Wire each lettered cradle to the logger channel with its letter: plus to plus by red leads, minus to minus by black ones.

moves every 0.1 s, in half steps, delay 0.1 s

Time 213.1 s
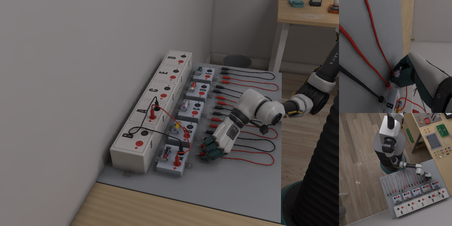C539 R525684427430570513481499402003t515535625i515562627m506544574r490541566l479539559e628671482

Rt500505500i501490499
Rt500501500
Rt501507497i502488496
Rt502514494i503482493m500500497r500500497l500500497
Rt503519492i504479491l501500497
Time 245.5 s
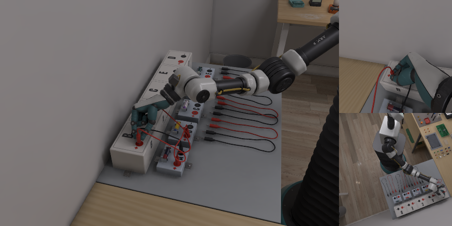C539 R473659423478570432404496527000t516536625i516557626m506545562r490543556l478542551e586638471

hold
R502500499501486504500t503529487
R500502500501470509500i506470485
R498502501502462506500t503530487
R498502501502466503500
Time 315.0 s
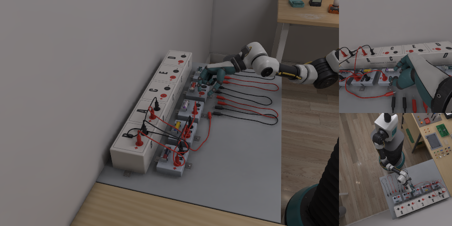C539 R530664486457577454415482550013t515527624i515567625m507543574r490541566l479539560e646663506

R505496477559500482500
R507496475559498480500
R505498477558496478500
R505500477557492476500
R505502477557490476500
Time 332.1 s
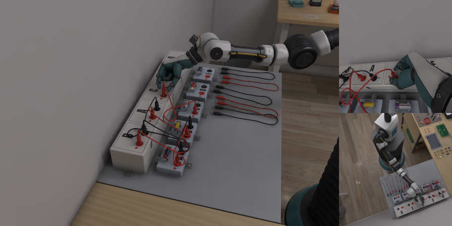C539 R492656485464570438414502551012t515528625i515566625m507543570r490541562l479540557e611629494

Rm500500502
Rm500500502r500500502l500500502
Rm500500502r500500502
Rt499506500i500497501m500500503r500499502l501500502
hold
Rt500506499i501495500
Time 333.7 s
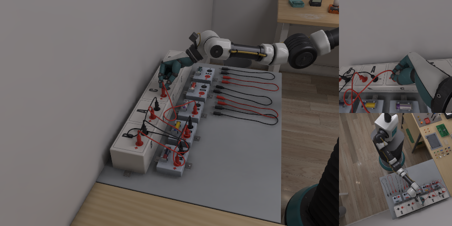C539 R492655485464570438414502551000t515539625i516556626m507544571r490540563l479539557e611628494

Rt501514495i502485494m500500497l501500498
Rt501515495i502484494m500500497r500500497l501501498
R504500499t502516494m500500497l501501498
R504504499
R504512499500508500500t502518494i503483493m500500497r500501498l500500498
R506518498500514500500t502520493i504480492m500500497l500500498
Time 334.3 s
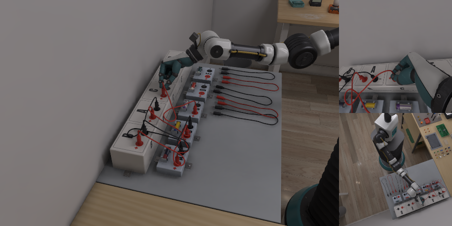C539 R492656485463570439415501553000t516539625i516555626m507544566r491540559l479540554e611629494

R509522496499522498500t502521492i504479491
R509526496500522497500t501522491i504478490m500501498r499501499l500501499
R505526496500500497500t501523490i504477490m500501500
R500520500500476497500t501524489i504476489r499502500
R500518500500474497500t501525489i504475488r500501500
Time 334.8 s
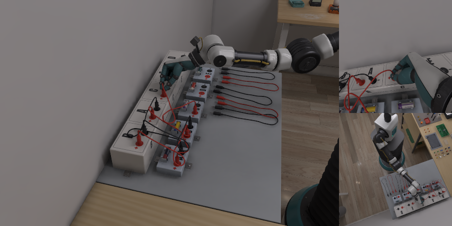C539 R492658485462569439416501554000t518539625i518554626m507545564r490542557l479541552e612630493

Rt501527488i504474487
Rt501528488i504474487
Rt501529486i505473486
Rt501530486i505472486
R505512496t501528487i505475487
R503500498t499514494i502488494m500499504r500499502l500500501
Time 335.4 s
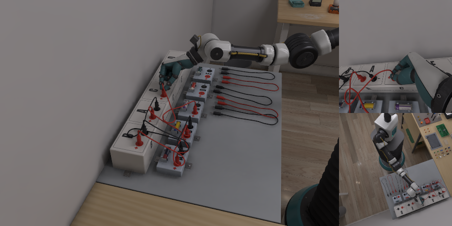C539 R492658485463569438414501552000t518539625i517554626m507545564r490542557l479541552e611628494

R506492501t498496499i499505499m500498508r500499504l501498505
R510490510t498489500i499513500m499499508r500498508l500499504
R518486524t498487500i498514500l500499503
R526478536i498510501r500499505l500500502
R530466542t499496500i499503500m500500502
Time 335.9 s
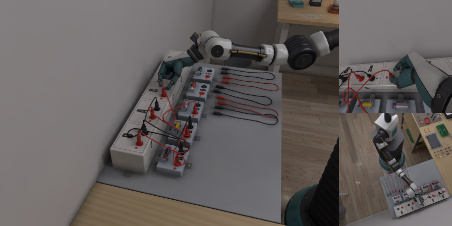C539 R494656490464570438414502552013t515527625i515567625m506543573r490540565l478540557e613632499

R533452545l500500502
R527452537t500501500l500500502
R516470518
hold
hold
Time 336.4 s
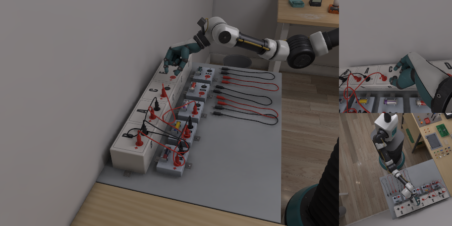C539 R499648497464570438414502552013t515527625i515567625m506543574r490540566l478540559e616635506

hold
R511498495510492503500
R521498492520484508500
R534500485534472513500
R540502481543464518500
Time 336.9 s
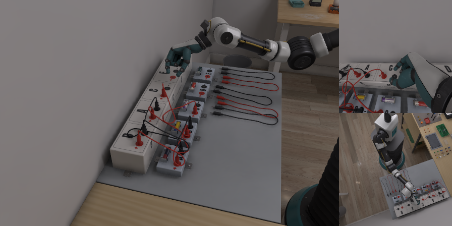C539 R503649495468578446408488538013t515527625i515567625m506543574r490540566l478540559e618638507

R547504476547458521500
R548504478548458519500
R548502478548458519500
R550504477548458519500
R549506475548458519500
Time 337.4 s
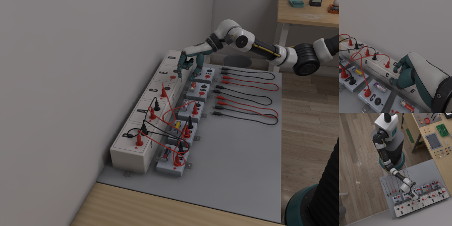C539 R515652491468591472407465492013t515527625i515567625m506543574r490540566l478540559e626647510

R550506477547460518500
R550506477548458519500
R550508477548458519500
R550512477547458518500
R550518477547458518500
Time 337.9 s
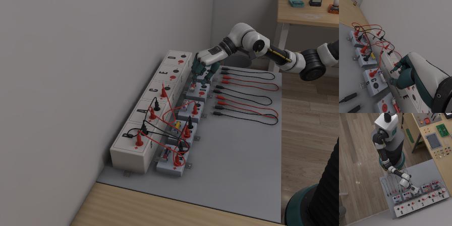C539 R526654486459591496423463448013t515527625i515567625m506543574r490540566l478540559e634654512

R551524478548458519500
R549530479548460519500
R551542478548458519500
R549552479547460518500
R546558482544464517500
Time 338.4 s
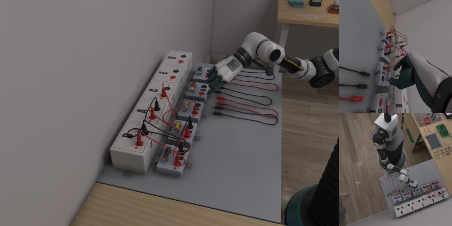C539 R538664482442580516454484413013t515527625i515567625m506543574r490540566l478540559e645662510

R541556485538468515500
R529552489527476510500
R515542494516486506500
R508530497
R504516499
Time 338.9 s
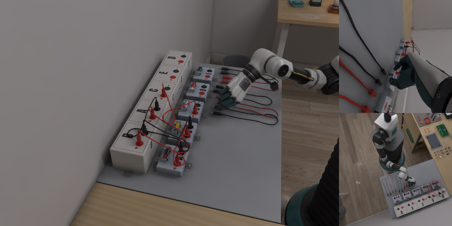C539 R544676480432571521471500404013t515527625i515567625m506543574r490540566l478540559e654667507

R502506499500500500500
R502500499
hold
hold
R500508497
R498520497
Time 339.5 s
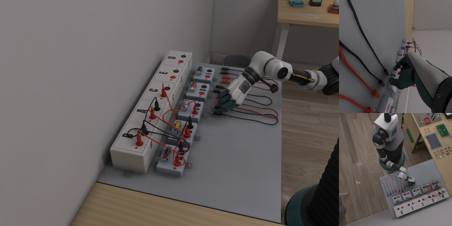C539 R543679480433571521471500404013t515527625i515567625m506543574r490540566l478540559e654667507

R498524497
R498520497
R500516497
R502514499
R503508500
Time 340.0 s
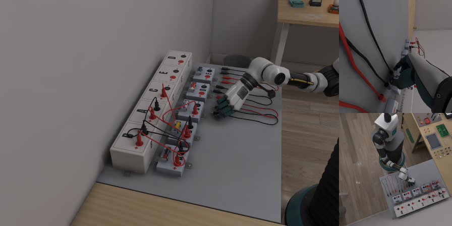C539 R543685479432571521471500404013t514527624i515567625m506543574r490540566l478540559e655668506

hold
R502500499500498500500
Ri500499500
Rt502500500
hold
R502502499t501505500i500495500
hold
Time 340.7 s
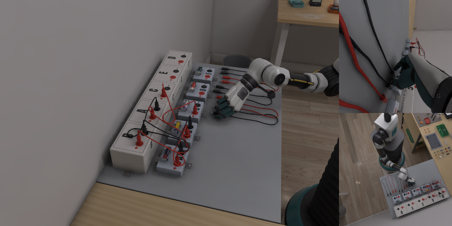C539 R543685479432570520472500404013t514527624i515567625m506543574r490540566l478540559e656668506

Rt501506500i501495500
Rt501505500i501494500
Rt501505500i501493500
Rt501505500i501492500
Rt500505500i501491499
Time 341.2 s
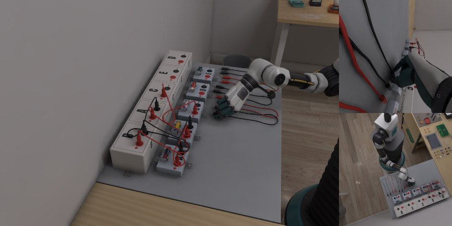C539 R543684479432570520472499404004t515534625i515563627m506543574r490540566l478540559e656668506

Rt500505500i501490499
Rt500501499
Rt501507497i502487496m500500499r500500499
Rt502514495i503482493m500500497r500500497l501500498
Rt503519493i504479491
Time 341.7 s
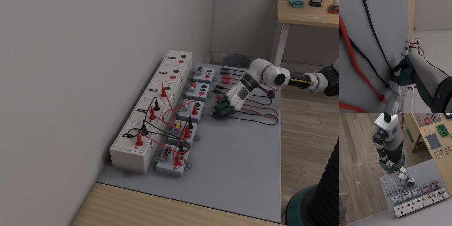C539 R543684479432570520472499404000t515536624i515559627m506543573r490540565l479540559e656668506

Rm500500497r500500497l501500497
Rm500500497r500500497
Rt502518494m500500497r500500497l500500498
Rm500500497r500500497l500500498
hold
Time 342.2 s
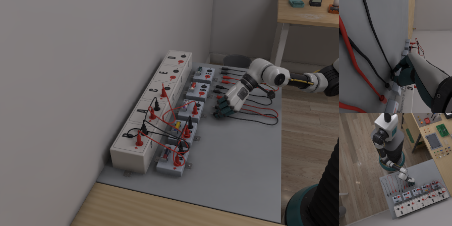C539 R543684479431570520472499404000t515537624i516559626m506544569r490540561l479540555e656668506

Rm500500497r500500497l500501498
R504496502
R502486503500500497500
R498466504490500493500t502517494i503479492m500500497r500501498l500501498
R492446506478502486500t501512496i502485495
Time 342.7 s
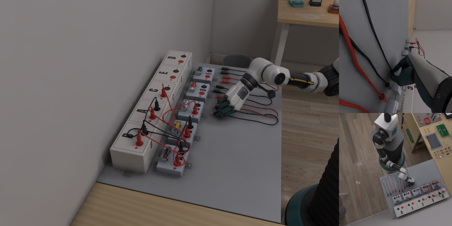C539 R543683480433571519472499404000t515537624i516558626m506544566r490540558l479541553e654667508

R488446514464504477500t501508498i502489497m500501498
R484454519453506469500t501509497m500501499r499502499
R481464521447508464500t501510497i502488496
R482472520447512464500t501510497i501489497
R482476520450516465500r500501500
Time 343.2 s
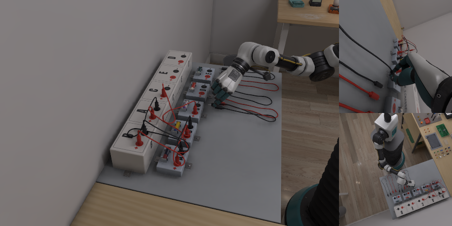C539 R539673483455589489461469413001t515536625i516558627m506545563r490542556l478542551e643656524

R481482518452520463500i501490497
R481486518453522465500
R481490518454526464500
R482492520458528462500
R484492519459530460500
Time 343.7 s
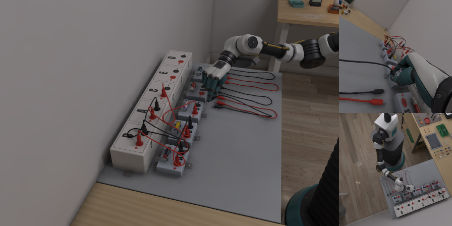C539 R535670487478589460435456438001t515536625i516558627m506545563r490542556l478542551e638649530

R484494519463532462500
R484494516466536460500
R484494516470538458500
R483494514472538458500
R482494513474540457500
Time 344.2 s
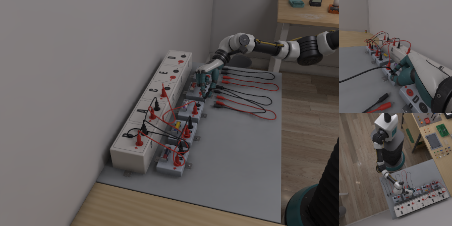C539 R530669491493577436406474479001t515536625i516558627m506545563r490542556l478542551e636647530

R481494508480538458500
R478498494487528468500
R478502479493518480500
R482502476496508491500
R490500483
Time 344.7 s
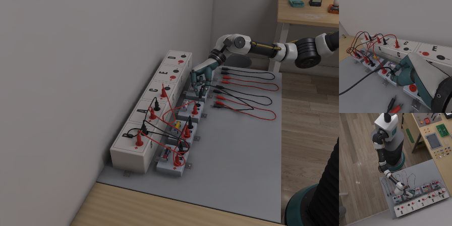C539 R524669489496570428400497502001t515536625i516558627m506545563r490542556l478542551e631647522

hold
hold
hold
hold
hold
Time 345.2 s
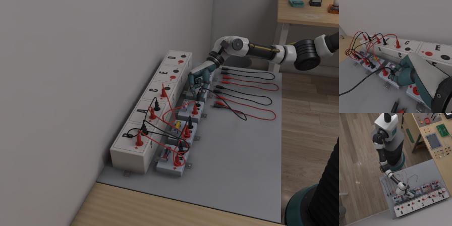C539 R524670489496570428400497502001t515536625i516558627m506545563r490542556l478542551e630647521

hold
hold
R502502499500500497500
R500510500500500493500
R500510500
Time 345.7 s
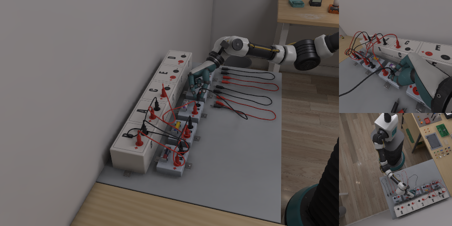C539 R523671489498570428400499502001t515536625i516558627m506545563r490542556l478542551e629647520

R502506499500500497500
R502504499
R502502499
hold
hold
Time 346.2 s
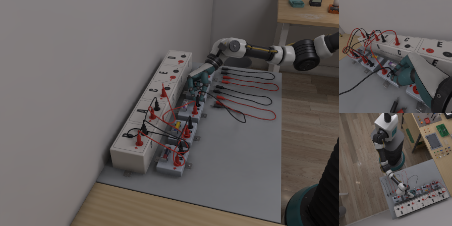C539 R523673489499570428400501502001t515536625i516558627m506545563r490542556l478542551e629646519

hold
hold
R502498499
hold
hold
hold
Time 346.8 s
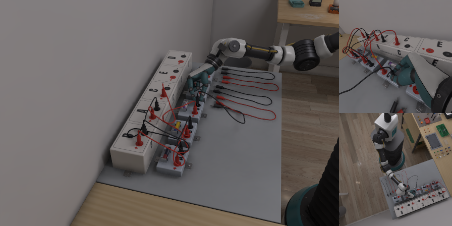C539 R523673489499570428400501502001t516536625i516558627m506545563r490542556l478542551e629646519

hold
hold
R502500499500484503500t500512496i502488496
R499504498499470506500t500513495i502487495
R497504500499466506500t500515495i502486495
R497502500500470503500t501517494i503483494
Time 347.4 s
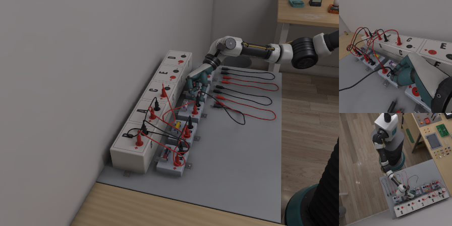C539 R523674489509569429401498486000t516536624i516558626m506545563r490542556l478542551e622640517

R500502497500478500500t500520493i503480493
R505502496502498499500t500522491i504478491r500501499
R509502499502518499500t500524490i505475489
R510502500502530499500t500525489i505474488
R512502499500536500500m500500499
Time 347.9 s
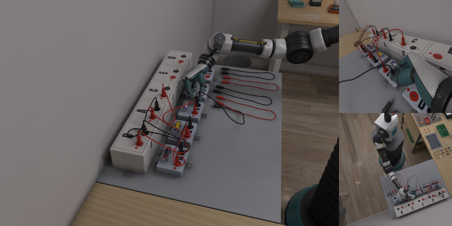C539 R522674489507570429401498488000t517537624i516558626m506545563r490543556l478542551e623641518

R508502497500522500500
R503504498500494500500
R500504497
R506504498500508500500
R509502499500522500500
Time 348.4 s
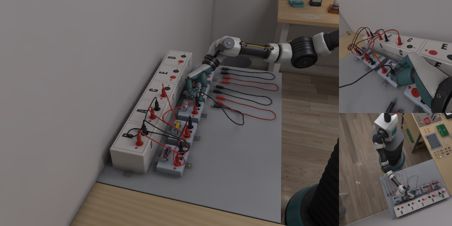C539 R522674489502569428400498495000t518537624i516558626m506545562r490543556l478542551e627644519

Rt499524490
R505502496
hold
hold
hold
